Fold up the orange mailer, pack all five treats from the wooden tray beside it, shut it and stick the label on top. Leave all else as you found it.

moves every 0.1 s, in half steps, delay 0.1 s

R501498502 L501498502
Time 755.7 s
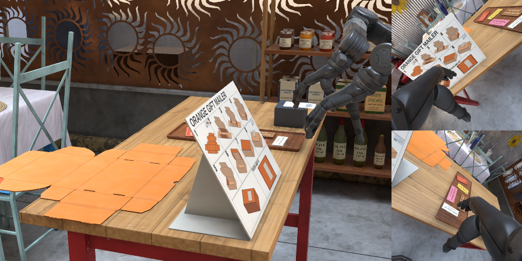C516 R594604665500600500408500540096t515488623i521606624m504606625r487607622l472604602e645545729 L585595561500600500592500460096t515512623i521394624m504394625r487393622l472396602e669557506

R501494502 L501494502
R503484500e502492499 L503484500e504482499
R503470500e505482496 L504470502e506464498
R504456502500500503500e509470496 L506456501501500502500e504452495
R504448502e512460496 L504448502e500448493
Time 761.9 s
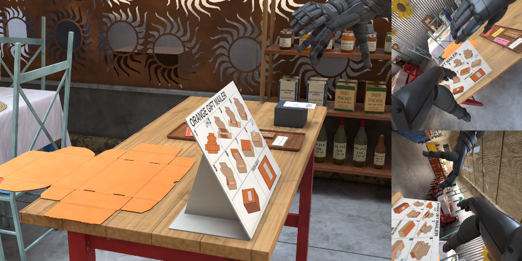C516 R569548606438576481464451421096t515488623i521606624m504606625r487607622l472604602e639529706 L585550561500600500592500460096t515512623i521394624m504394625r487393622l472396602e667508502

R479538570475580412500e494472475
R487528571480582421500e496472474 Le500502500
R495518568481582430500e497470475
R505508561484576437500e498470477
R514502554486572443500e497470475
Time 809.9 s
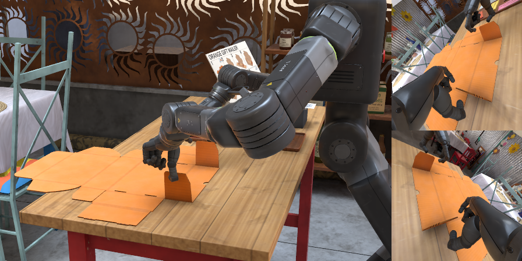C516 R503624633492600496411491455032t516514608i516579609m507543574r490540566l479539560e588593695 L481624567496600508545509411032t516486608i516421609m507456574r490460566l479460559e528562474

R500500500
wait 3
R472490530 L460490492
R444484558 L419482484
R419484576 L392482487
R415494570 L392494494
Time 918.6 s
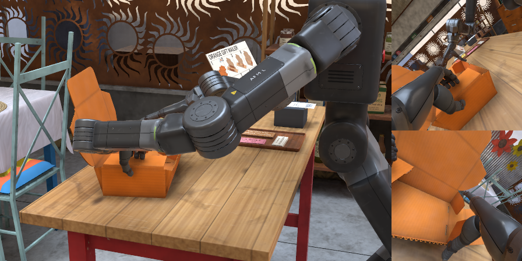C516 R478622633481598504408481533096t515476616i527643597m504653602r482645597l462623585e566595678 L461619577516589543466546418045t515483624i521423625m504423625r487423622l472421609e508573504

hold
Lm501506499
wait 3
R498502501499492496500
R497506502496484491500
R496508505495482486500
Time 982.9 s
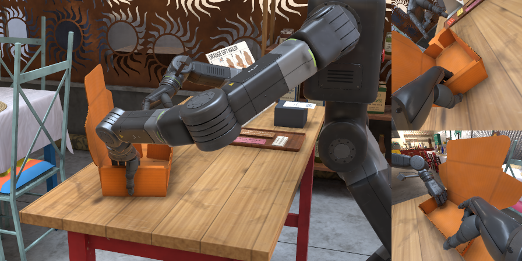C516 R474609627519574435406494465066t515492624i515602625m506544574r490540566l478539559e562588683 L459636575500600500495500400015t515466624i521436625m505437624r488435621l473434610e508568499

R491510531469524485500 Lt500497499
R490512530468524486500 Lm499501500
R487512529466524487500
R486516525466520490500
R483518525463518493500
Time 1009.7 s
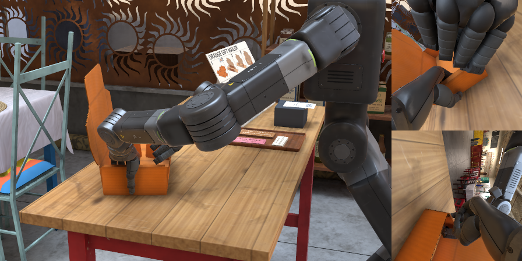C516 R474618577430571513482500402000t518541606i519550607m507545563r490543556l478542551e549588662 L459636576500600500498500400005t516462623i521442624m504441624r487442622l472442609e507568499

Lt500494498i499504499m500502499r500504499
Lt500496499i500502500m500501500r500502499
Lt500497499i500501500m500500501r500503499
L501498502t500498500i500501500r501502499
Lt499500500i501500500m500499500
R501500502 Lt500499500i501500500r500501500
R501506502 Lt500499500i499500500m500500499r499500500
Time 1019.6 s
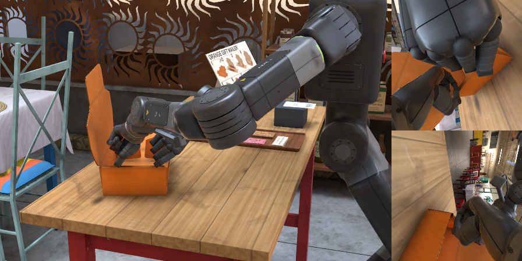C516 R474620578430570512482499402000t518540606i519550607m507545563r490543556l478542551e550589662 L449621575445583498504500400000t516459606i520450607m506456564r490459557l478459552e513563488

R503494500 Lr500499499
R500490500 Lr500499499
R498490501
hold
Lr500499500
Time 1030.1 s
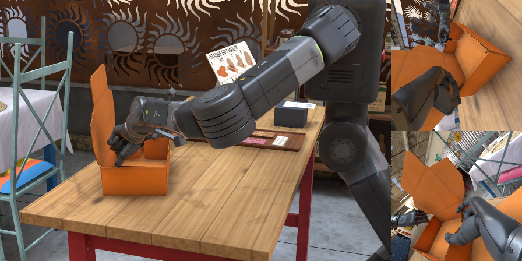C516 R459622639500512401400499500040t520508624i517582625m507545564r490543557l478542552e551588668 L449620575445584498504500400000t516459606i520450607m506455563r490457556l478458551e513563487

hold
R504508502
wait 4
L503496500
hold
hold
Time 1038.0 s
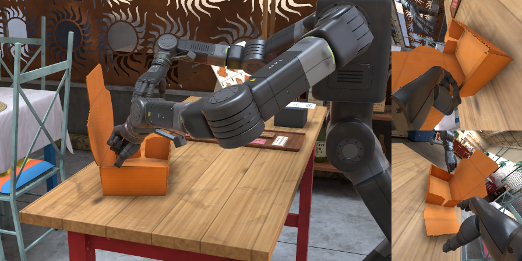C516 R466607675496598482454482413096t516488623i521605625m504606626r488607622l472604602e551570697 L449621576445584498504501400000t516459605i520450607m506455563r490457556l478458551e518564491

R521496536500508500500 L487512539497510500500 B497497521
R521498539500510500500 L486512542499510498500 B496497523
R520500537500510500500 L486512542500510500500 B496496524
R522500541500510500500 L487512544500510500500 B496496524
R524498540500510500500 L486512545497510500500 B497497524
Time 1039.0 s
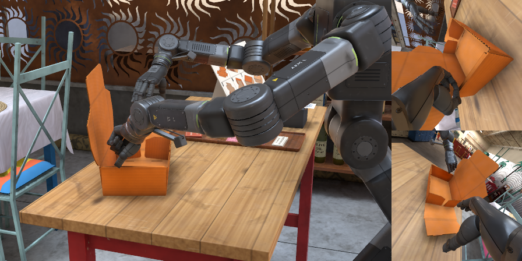C516 R466607676496598482454482413096t516488623i521605625m504606626r488607622l472604602e552572705 L449621576445584498505500400000t516459605i520450607m506455563r490457556l478458551e528565500

R521498536500510500500 L488512541497510500500 B496497522
R520498535500508500500 L488512538498510501500 B496497521
R521498532500508500500 L490512537500510500500 B497497520
R518500531502508499500 L490512534500508500500 B497498519
R514498527500508500500 L491512531499508498500 B497498517
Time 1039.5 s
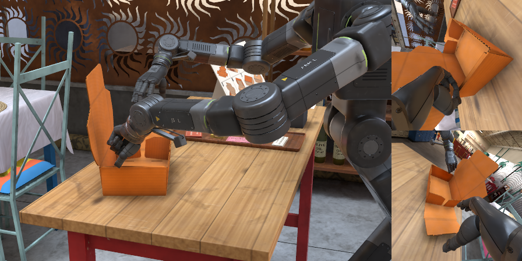C516 R467607676496598482454482413096t516488623i521605625m504606626r488607622l472604602e553571708 L449621576445584498504500400000t516459605i520450607m506455563r490457556l478458551e533566505

R515498524500506500500 L491512529499506498500 B498498516
R512498521500506500500 L493512525500506500500 B498498514
R511500519500506500500 L494512522498506501500 B498498513
R509498516 L493512517 B498498511
R509498513502504499500 L495512514499504498500 B499499508
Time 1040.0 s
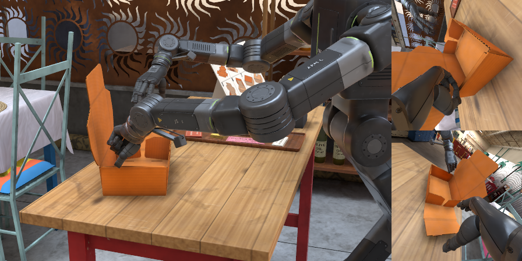C516 R467607676496598482455482413096t516488623i521605625m504606626r488607622l472604602e553571710 L449621576445584498504500400000t517459605i520450607m506455563r490457556l478458551e536567508

R507498510 L497512510 B499499506
R504498505500502500500 L497512507500502500500 B499499504
R501498502 B499499503
hold
hold
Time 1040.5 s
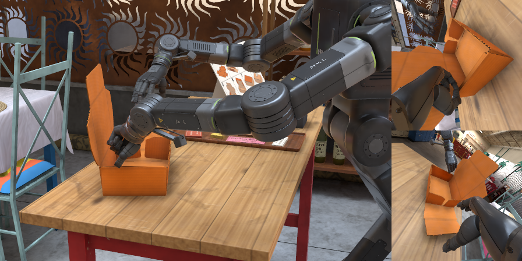C516 R467607676496598482455482413096t516488623i521605625m504606626r488607622l472604602e553571711 L449621576445584498504500400000t517459605i520450607m506455563r490457556l478458551e537567510

hold
L500500497500500500500
R498514514500498503500t499510502i500494501m500495500r500494500l500496502
R494544539496496505500t499516502i500489501m500489500r500489500l500492504
R493568562494496509500t500515501i500490500m500489500r500489500
R492578570495494511500t500510500i500494499m500489500r500489500l500495503 L502500499
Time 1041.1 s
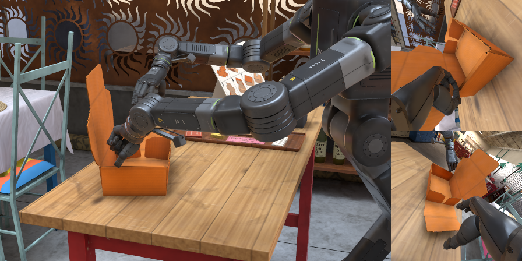C516 R466612681494598480456480412082t515500625i521595627m504598626r488599622l472599605e552573710 L449621576445584498504501400000t516459606i520450607m506455563r490457556l478458551e537567510

R492560557497496510500t500509499i500493499m500488500r500489500l500494503
R496532528t500511500i500489500m500488500r500489500l500492503
Rt500510500i500489500m500488500r500488500l500489502
Rt500504500i500491500m500495500r500495500l500488501
Rt500502500m500495500r500495500l500495500
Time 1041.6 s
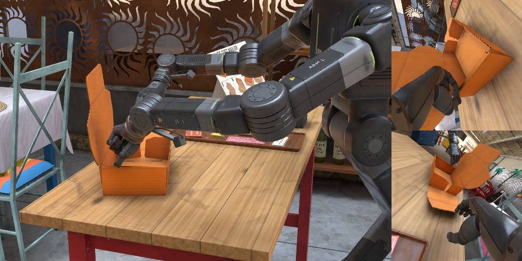C516 R464623690490597478459475412051t515515625i521581626m504580626r488581622l472585610e550574707 L449621576445584498504501400000t516459606i520450607m506455563r490457556l478458551e537567510

Rt500501500i500499500m500498500r500497500l500496500
Rt501513498i500494499m500495499
R503496498t500500499i500499500m500499500
R505496496t500498500
hold
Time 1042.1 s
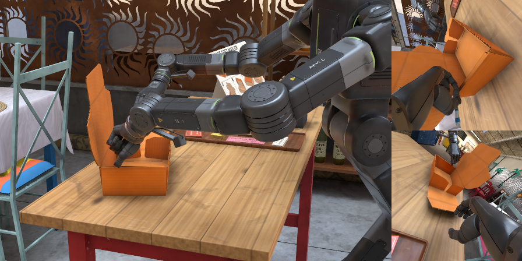C516 R464622690490597478459476412041t515520624i521575625m504576625r488578622l472579609e550574707 L449621576445584498504501400000t516459606i520450607m506455563r490457556l478458551e537567510

R503496498
hold
hold
R502522496
R501546494
R503562493
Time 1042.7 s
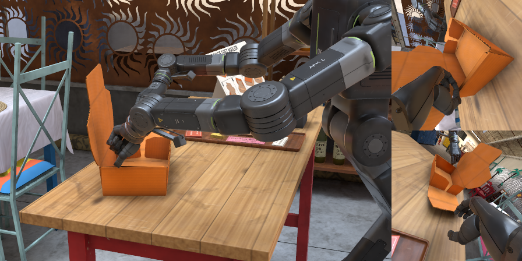C516 R464627689490597478459476412046t515516624i521577626m504577626r488578622l472579609e549575706 L449621576445584498504500400000t516459606i520450607m506455563r490457556l478458551e537567510

R503556493
R503536483494500502500
R502510472488500507500
R503494470478500511500
R503492470471500514500
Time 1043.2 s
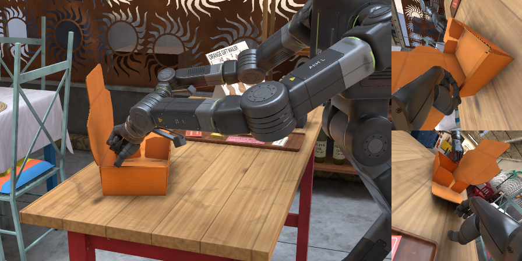C516 R464634685486594470460467414045t515516624i521577626m504577626r488578622l472579609e549579701 L449621576445584498504500400000t516459606i520450607m506455563r490457556l478458551e537567510

R503490470469500515500
R503488466471500514500
R503486460478500511500
R504484458483500507500
R504480455491498504500
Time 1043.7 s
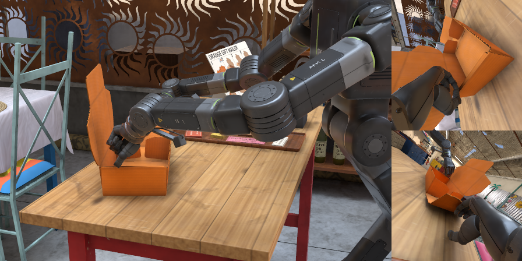C516 R464631676477584450465445424045t515516624i521577626m504577626r488578622l472579609e551585698 L449621576445584498504501400000t516459606i520450607m506455563r490457556l478458551e537567510

R501474454m500500499
R501468457e516506508
R502466462e511502512
R502476476i501502500
Ri501503500m500500501
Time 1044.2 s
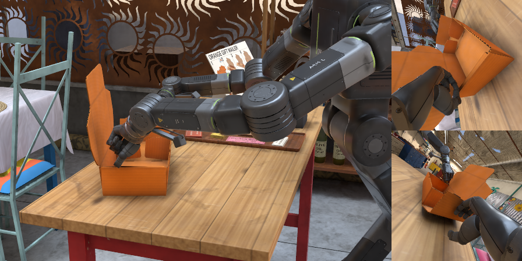C516 R464625667477583449466444425044t515516624i521574625m504577625r488578622l472579609e555586699 L449621576445584498504500400000t516459606i520450607m506455563r490457556l478458551e537567510

Ri501504500
hold
R500496497i500504500
R499490488500494500500
R494478472500486500500i500504501
R491472457500480500500i500504501
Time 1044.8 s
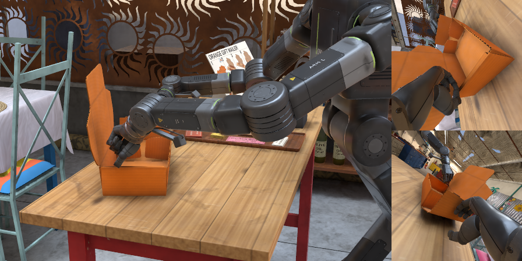C516 R464624666478582448468443424045t515516624i521576625m504577626r488578622l472579609e552586698 L449621576445584498504500400000t516459606i520450607m506455563r490457556l478458551e537567510

R491470450500478500500
R490476448496478501500i500504500
R490480448486478505500i500500499
R492488449481478504500i500498500
R491492447482478503500i500497500
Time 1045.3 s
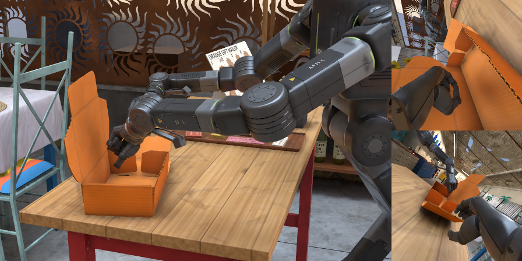C516 R461619654487579440483438423047t515516624i521579625m504576626r488578622l472579609e541582689 L449621576445584498504500400000t516459606i520450607m506455563r490457556l478458551e537567510

R493496446488482501500
R497502445491488501500
R502510449
R501518457503496500500
R499520468513494501500
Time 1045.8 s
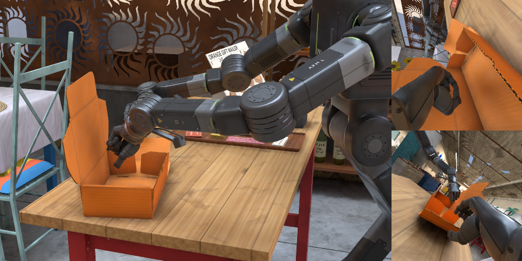C516 R460620641493573432492432427045t515516624i521577625m504576626r488578622l472579609e533581680 L449621576445584498504500400000t516459606i520450607m506455563r490457556l478458551e537567510

R496516481524490500500
R497508492524490500500
R500502497514494499500
hold
hold
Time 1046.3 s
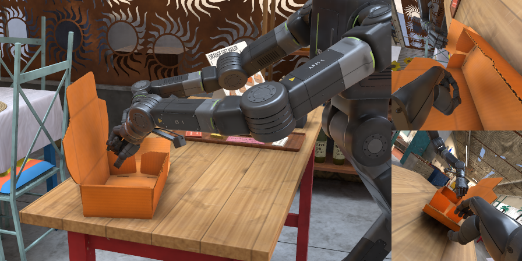C516 R459623638498582443497443418045t515516624i521577625m504576626r488578622l472579609e530578678 L449621576445584498504500400000t516459606i520450607m506455563r490457556l478458551e537567510

hold
R502498499
hold
hold
hold
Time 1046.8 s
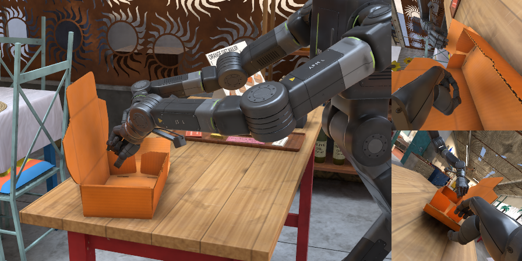C516 R459624638498582443497443418045t515516624i521577625m504576626r488578622l472579609e530577677 L449621576445584498504500400000t516459606i520450607m506455563r490457556l478458551e537567510

hold
R506480518500502500500 L497484465500506500500
R509466536502504499500 L491474430500510500500
R516466543504512499500 L486470409500512500500
R522476534504522499500e564532565 L488476412500512500500
R529490526506530498500 L489486414500508500500
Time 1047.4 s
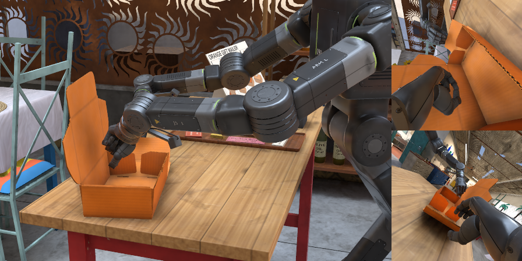C516 R461619644495583445492444417045t515516624i521577625m504576626r488578622l472579609e538581687 L446617563445584501498500400000t516459606i520450607m506455563r490457556l478458551e538565504

R531494522508534497500 L492494417500506500500
R531498519509536499500 L494504420
R529496519509538499500 L494508428
R530498518506538498500 L498506452
R529496516506536498500
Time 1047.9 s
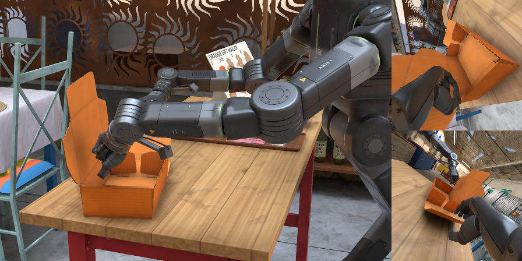C516 R467618650482587454466451420045t515516624i521577625m504576626r488578622l472579609e559587701 L444617544446584504494500400000t516459606i520450607m506455563r490457556l478458551e540565501

R521498512504522499500
hold
hold
R500498497500500500500
hold
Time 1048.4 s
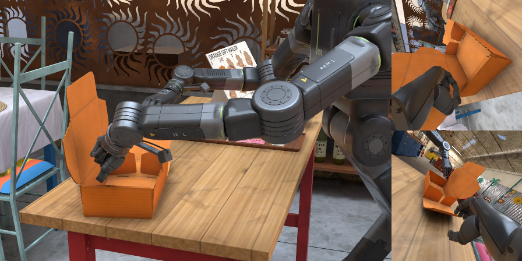C516 R470618653477588459455453424045t515516624i521577625m504576626r488578622l472579609e565588704 L444618543446584503494500400000t516459606i520450607m506455563r490457556l478458551e540565501

hold
hold
hold
L505498496
hold
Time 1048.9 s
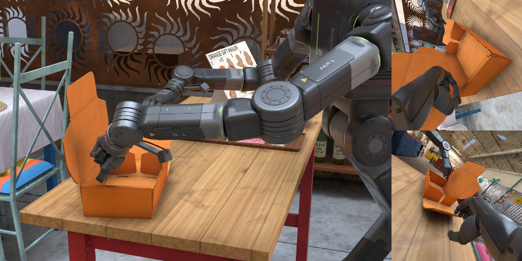C516 R470618652476588459455453424045t515516624i521577625m504576626r488578622l472579609e565588704 L444617543446584503494500400000t516459606i520450607m506455563r490457556l478458551e540565501

hold
hold
R502526499 L502508499
R502556496498500501500 L502518499
R503574493 L500526500
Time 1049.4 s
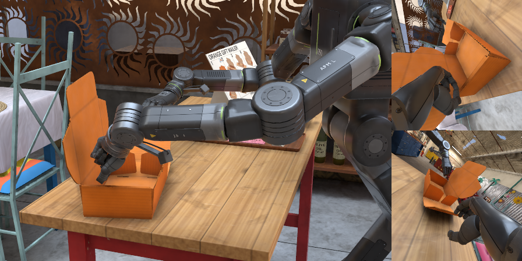C516 R470623652476588459455452424045t515516624i521577625m504576626r488578622l472579609e565590702 L444619543446584503494500400000t516459606i520450607m506455563r490457556l478458551e540566502

R501568492498500501500 L498524501
R501542482497500502500 L500514500
R499512468494500505500e500512483
R497490462490500507500
R497482465489500508500
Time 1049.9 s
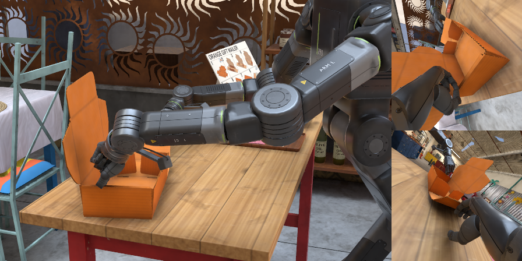C516 R469632647474585455457448427045t515516624i521577625m504576626r488578622l472579609e565594696 L444621543445584504494501400000t516459606i520450607m506455563r490457556l478458551e540567503

R497480465490500507500
R497480462
R497478458
R497478455
R493474453500496500500m500501499
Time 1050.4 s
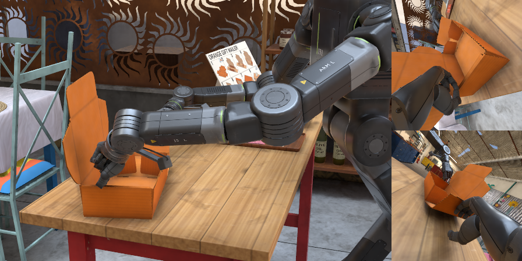C516 R468627637471582451459443429045t515516624i521576625m504576626r488578622l472579609e565596694 L444621543445584504494501400000t516459606i520450607m506455563r490457556l478458551e540567503

R490472453500490500500m500501500
R488468452500484500500i500501500
R486472453500482500500
R482476451494480502500i500504500m500499500
R481482454486480505500
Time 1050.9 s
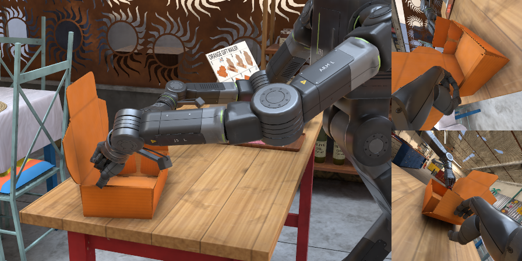C516 R466620626477581447468442425044t515516624i521574625m504577625r488578622l472579609e556594689 L444621543445584504494501400000t516459606i520450607m506455563r490457556l478458551e540567503

R488490467488486504500i500505501
Ri500505501
hold
R500500500500500500500
hold
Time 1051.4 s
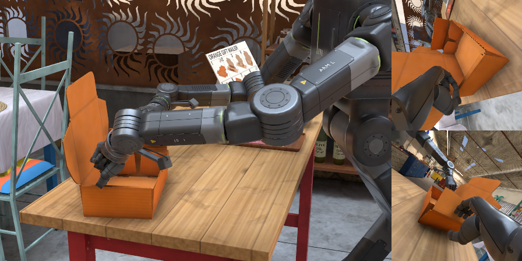C516 R464619622479578441474437427046t515516624i521578626m504577625r488578622l472579609e552595684 L444621543445584504494501400000t516459606i520450607m506455563r490457556l478458551e540567503

Ri500501500
R496496488498496501500
R489494468496488501500
R483492453494482502500i500501500
R482496444492480503500i500500499
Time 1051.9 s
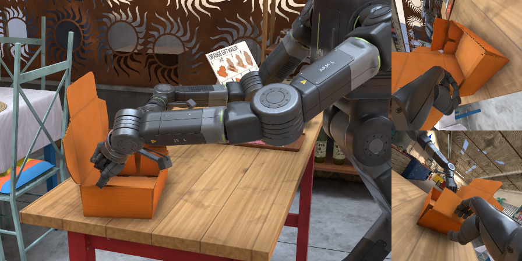C516 R462618617483576437480435427046t515516624i521578626m504577625r488578622l472579609e547593680 L444621543445584504494501400000t516459606i520450607m506455563r490457556l478458551e540567503

R486504446492486503500i500499500
R491512447491492501500
R495518456500496500500
R494520468512494499500i500501500
R493520480525490497500
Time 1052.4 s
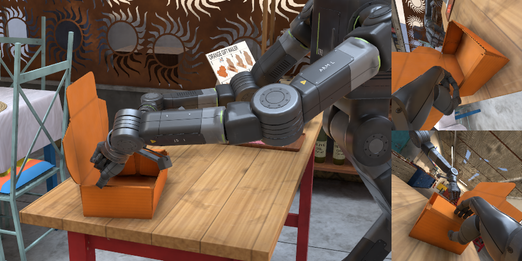C516 R460621606488574434486433427046t515516624i521577625m504576625r488578622l472579609e540591670 L444621543445584504494501400000t516459606i520450607m506455563r490457556l478458551e540567503

R491516487531488495500m500501501
R493512490535490494500i500499500
R493508493536490496500i500499500
R495504496529494496500m500499500
R498502497516496498500
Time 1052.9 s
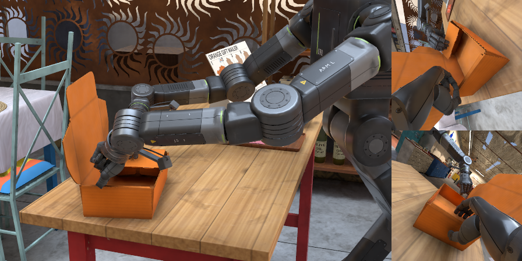C516 R458624604496590456491456411046t515516624i521577625m504578626r488578622l472579609e532584668 L444621543445584504494501400000t516459606i520450607m506455563r490457556l478458551e540567503

Rm500498499
hold
hold
hold
R499500496514502499500t500505500m500500501r500495500l500496500e493490507
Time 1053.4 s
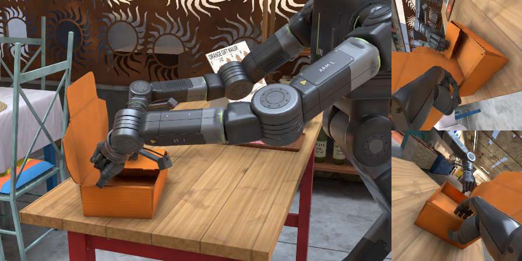C516 R458624604496591458492458410046t515516624i521577625m504577625r488578622l472579609e531584668 L444621543445584504494501400000t516459606i520450607m506455563r490457556l478458551e540567503

R500502490528502497500i500501500
R499508488535500497500t500505500r500495500l500496500
R500516493535500497500t500501500i500499500m500499500r500499500l500497500
R500524497535500497500t500506499i500496500m500497499r500499500
R500532500532500496500r500499500
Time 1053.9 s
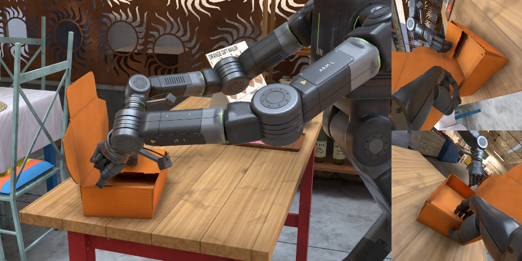C516 R458628604498599483491483402041t515521624i521576625m504577625r488573622l472574609e528579667 L444621543445584504494501400000t516459606i520450607m506455563r490457556l478458551e540567503

R501538502528500497500t500506499i500496500r500498499l501499500
R502536499524500500500t500505500i500496500m500498500r500497499l501498500
R501522502516500498500t501505500m500497500
R501510502t501506499i500495499m500497500l500498500
Rt501509498i500494499m500496500l500498500
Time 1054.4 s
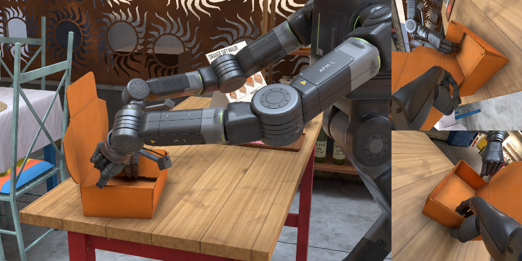C516 R458634604501600500490500400033t515525624i521572625m504573625r488571621l473572610e525577662 L444621543445584504494501400000t516459606i520450607m506455563r490457556l478458551e540567503

Rt501510498i500494499l500498500
Rt501510498i500494499m500496499r500498500
Rt501511498i499493499l500499500
R501502502t501512497m500496499r500498500l500499500
R502502503t501514497i499492499m500496499r500498500
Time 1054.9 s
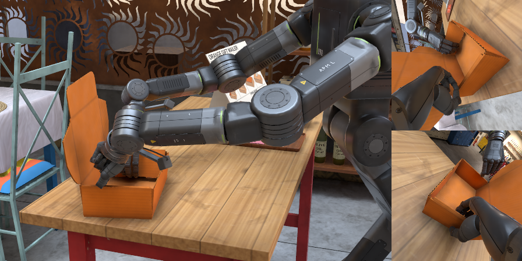C516 R458634604501600500490500400029t515527624i521570625m504571625r488570621l473569610e525577662 L444621543445584504494501400000t516459606i520450607m506455563r490457556l478458551e540567503

R501502504t501515496i500492498m500495499r500497500l500499500
R501502504t501515496i500491498l500499500
R501500504t502515496i500490498m500494499r500496499l500498500
R502500506t502516496i500489498r500496499
R502500506t502516495i500488497m501493498
